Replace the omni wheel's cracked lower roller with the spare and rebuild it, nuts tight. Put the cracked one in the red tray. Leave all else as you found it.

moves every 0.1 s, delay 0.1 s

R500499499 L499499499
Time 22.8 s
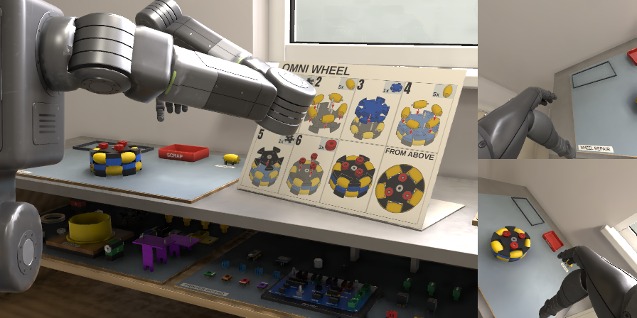C513 R459552585500600500511500599096t515488623i521606624m504606625r487607622l472604602e517538522 L368540625500600500489500401096t515512623i521394624m504394625r487393622l472396602e304529568

R500495499e501493499 L499495499
R499487498501500500500e503480496 L500486498501500500500e508499498
R499478498e503469493 L500477497e513496496
R500473498e502465493 L500473497e514490495
R500472499e500466495 L499472499e512485495
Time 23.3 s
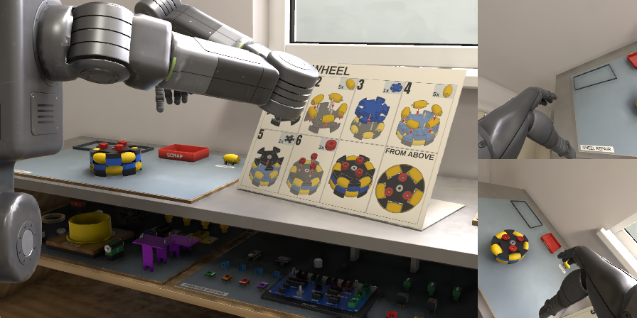C513 R459545585500600501511499599096t515488623i521606624m504606625r487607622l472604602e518531521 L368533625500600501489501401096t515512623i521394624m504394625r487393622l472396602e306527568

R499476499e499470495 L499477500e511486495
R499479500e499473495 L499480501e510487494
R500482500e499474494 L500483500e510488494
R500487500e500476493 L500488500e510491493
R499494500500500500500e500485495 L500495500500500500500e509499495
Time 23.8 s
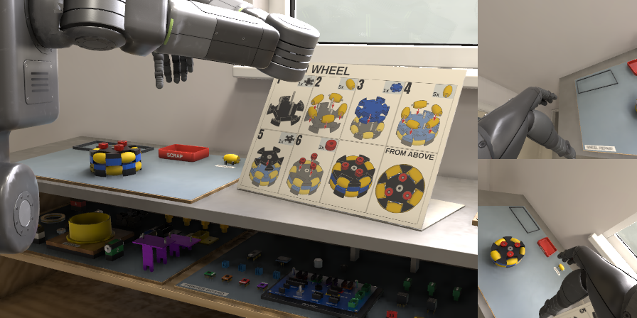C513 R460534585500600501511499599096t515488623i521606624m504606625r487607622l472604602e518515518 L368522625500600501489501401096t515512623i521394624m504394625r487393622l472396602e312520565

Le506503498
hold
R500498500500500500500 L499498500500500500500
hold
B500501499
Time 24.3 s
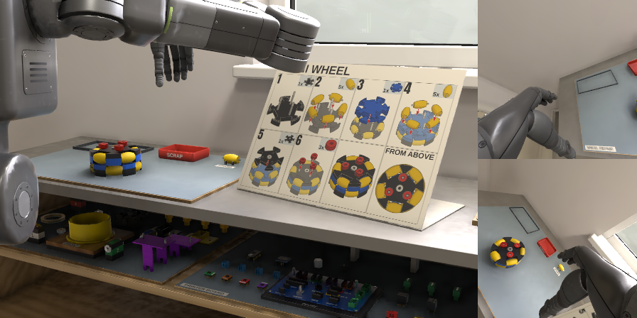C513 R460534585500600500511500599096t515488623i521606624m504606625r487607622l472604602e518511517 L368522626500600500489500401096t515512623i521394624m504394625r487393622l472396602e314520564

R499498498 L499498498 B504506493
B510516482
B517527470
B524538458
B530545449
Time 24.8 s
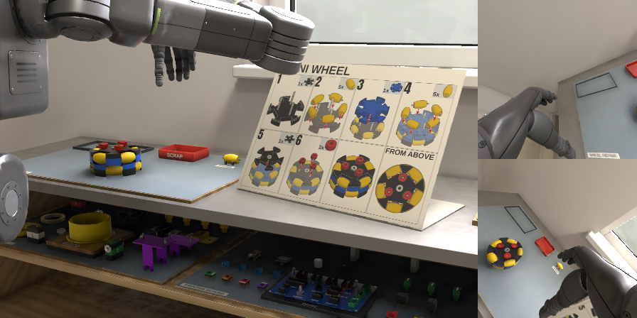C513 R460534586500600501518500598096t515488623i521606624m504606625r487607622l472604602e514511515 L371521632500600501483500402096t515512623i521394624m504394625r487393622l472396602e313520572

B534550443
B536553440
B535552440
B532548444
B529543451
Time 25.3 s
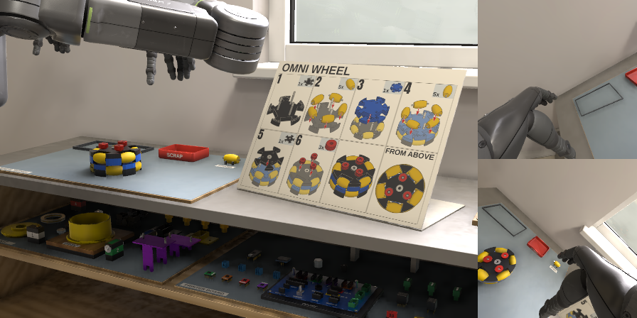C513 R457534592500600500538500593096t515488623i521606624m504606625r487607622l472604602e497511510 L381522656500600500462500407096t515512623i521394624m504394625r487393622l472396602e312520607

B524536460
B517526471
B509515483
hold
hold
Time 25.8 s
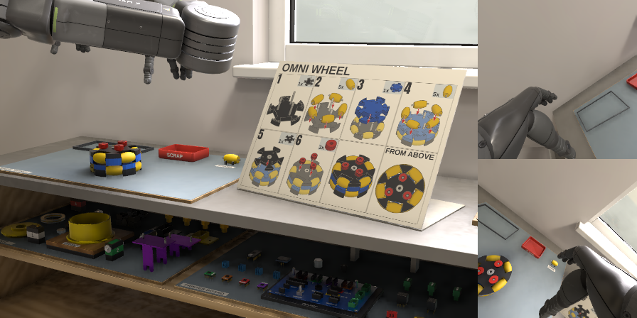C513 R457534596500600500548500588096t515488623i521606624m504606625r487607622l472604602e486511509 L388522668500600500452500412096t515512623i521394624m504394625r487393622l472396602e315520630

hold
hold
hold
hold
hold
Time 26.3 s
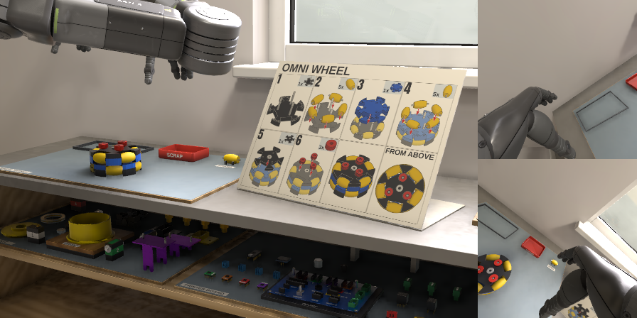C513 R458534595500600500548500588096t515488623i521606624m504606625r487607622l472604602e486511509 L389522667500600500452500412096t515512623i521394624m504394625r487393622l472396602e315520630

hold
hold
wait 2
Rr500499500
Ri501500500m501500500r500482501l500495503
Ri502500500r501452490l503467506
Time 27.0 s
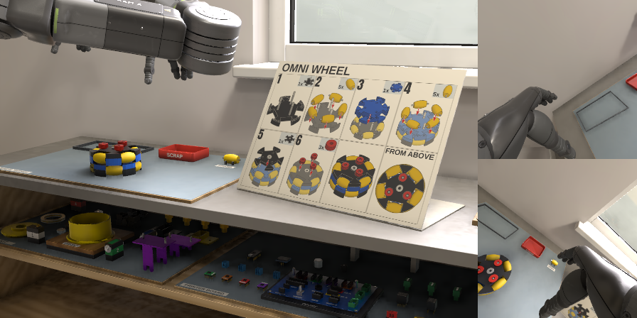C513 R458534595500600500548500588096t515488623i521606624m504606625r487605622l472604602e486511509 L389522667500600500452500412096t515512623i521394624m504394625r487393622l472396602e315520630

Ri502500500m502500500r502438461l507440489
Rr502458450l507444460
Rr501484463l502472455
Rr501498482l501495473
Rl501501492
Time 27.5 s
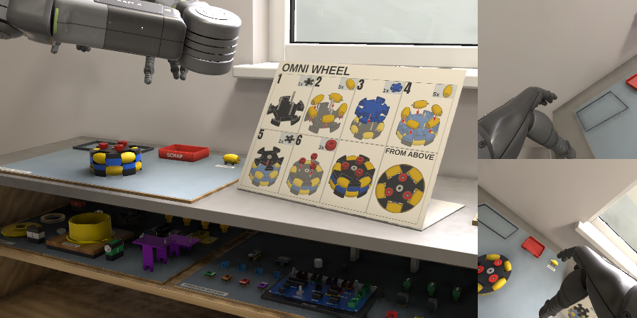C513 R458534595500600500548500588096t515488623i523606624m506606625r490540573l478538566e486511509 L389522667500600500452500412096t515512623i521394624m504394625r487393622l472396602e315520630

Rt500502501i500495501m500498500r500500495l501501495
R497501501500505500500t500507501i500489501m500492500
R493503503500512500500t500511501i501486501m500488500
R488508507500522500500t500512501i501488500m500488500
R483512511500532500500t500512500i500489500m500488500e489501545
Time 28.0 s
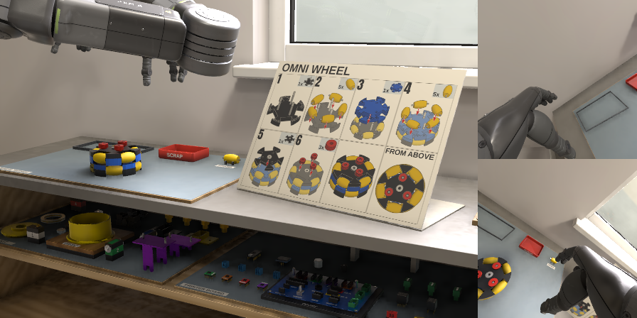C513 R456535596500600500558500581082t515497624i524592626m506596625r490540566l479539559e485512512 L389521667500600500452500412096t515512623i521394624m504394625r487393622l472396602e315520630

R479516513500540500500t500512500i500489500m500488500e485489554
R477517515499544499500t500512500i500489500m500488500e482475559
R476517515499545499500t500512500i500488500m500488500e478457559
R477517514500545499500t500511500i500495500m500488500e473451555
R479515513500546499500t500509500i500495500m500495500e467458550
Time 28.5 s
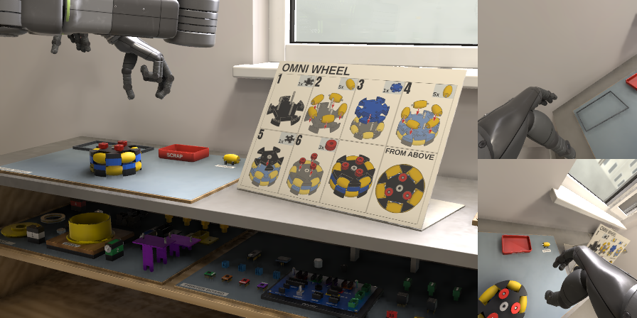C513 R445545603500600500598500520045t515516625i524574626m506577625r490540566l479539559e477503539 L389522667500600500452500412096t515512623i521394624m504394625r487393622l472396602e315520630

R479516513500546500500t500502500m500496500e463475545
R479516514500545500500t500503500e462487539
R479517514500545500500t500507499i499495499m500494499r500501499e461493535
R479517513501543500500t500501500i500499500m500499500r500501500e462491530
R481515511501539500500t500499500e465489524
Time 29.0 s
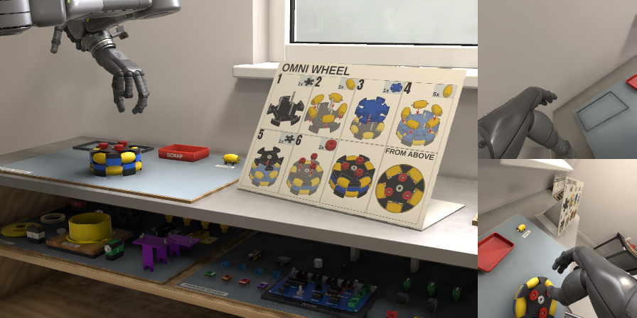C513 R434554611500600499581499442029t515525624i523569625m506569625r490540565l479539559e457490562 L388522667500600500452500412096t515512623i521394624m504394625r487393622l472396602e315520630

R486510508501529500500t500498500r500500501e473492517
R492505505500518501500i500501500e484500510
R497502501500509501500e494503504
R499501500
hold
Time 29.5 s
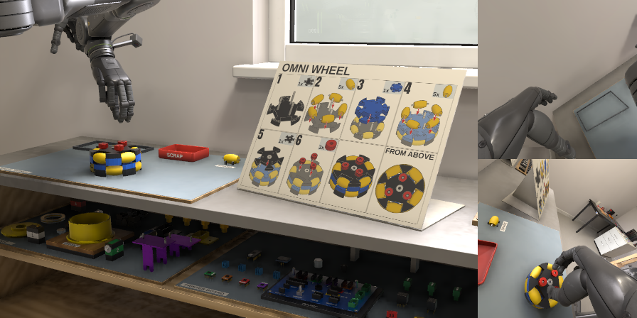C513 R429558614500600500553500415033t515523624i524571626m506571625r490540566l479539559e446487570 L388522667500600500452500412096t515512623i521394624m504394625r487393622l472396602e315520630

R500499499500500500500
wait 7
R500498498
R500498497
hold
hold
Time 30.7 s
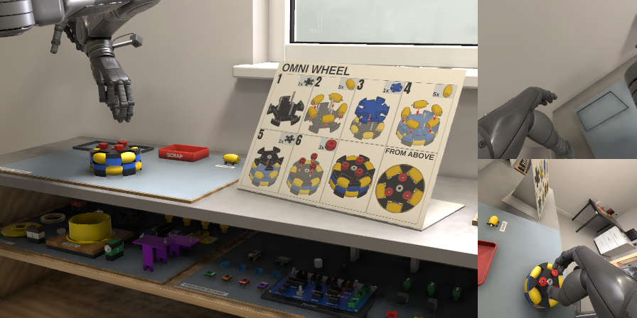C513 R428558614500600500553500415033t515523624i524571625m506571625r490540566l479539559e446487570 L388522667500600500452500412096t515512623i521394624m504394625r487393622l472396602e315520630

hold
R500499499500505500500
R500500499500511500500
R500501499501520500500
R500502499501529500500
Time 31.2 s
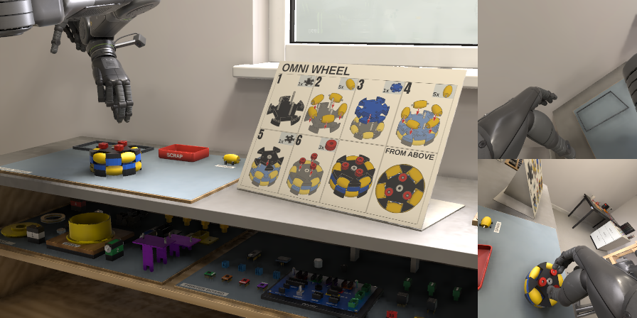C513 R428558614500600500543500410033t515523624i524571625m506571625r490540566l479539559e445488570 L388522667500600500452500412096t515512623i521394624m504394625r487393622l472396602e315520630

R501502498500537500500
R501502498500542501500
R501502498500545501500
R501502498500545500500
R500502498500545500500
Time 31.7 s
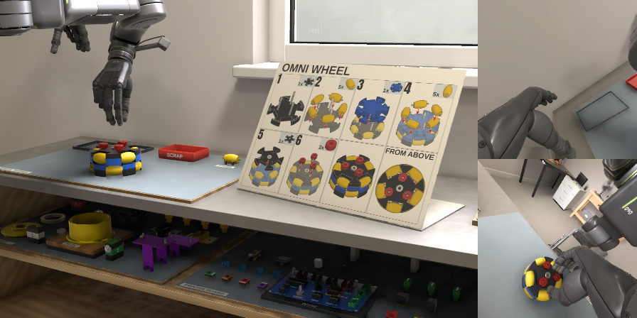C513 R428560614500600500473500404033t515523624i524571625m506571625r490540566l479539559e449494568 L388522667500600500452500412096t515512623i521394624m504394625r487393622l472396602e315520630

R500502499501545500500
R501503498501545500500e529502477
R501502498501546500500
R500502498501545500500
R500502498501545501500
